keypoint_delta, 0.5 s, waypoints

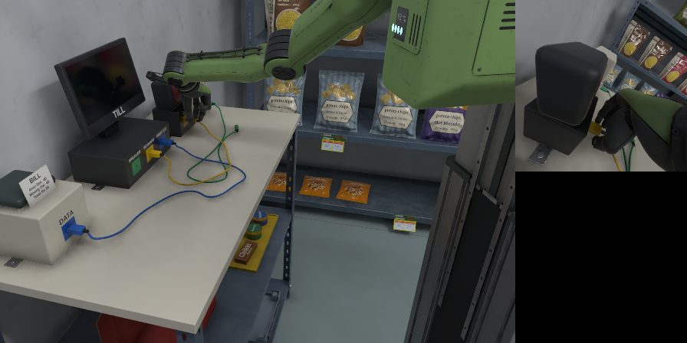R -184 491 1191, -5 99 10, 34 -8 94, 22, tips 14 28 124, 24 65 125, 6 66 126, -10 40 66. Base. Camera 539, 0 49 87, 100 0 0

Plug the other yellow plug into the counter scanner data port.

R500500500504499509498501490t501504500i500496500m500492499r500501499 B500500500
